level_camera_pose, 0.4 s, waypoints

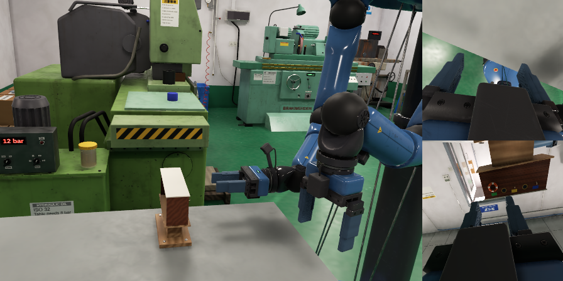R 39 370 820, -98 0 -21, 21 0 -98, 44. L 233 343 570, 0 100 0, -46 0 89, 94. Camera 1322, 2 30 95, 100 -5 0
R510593455402500479521500402044 L558586393500600500454500589094

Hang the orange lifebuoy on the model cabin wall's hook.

done
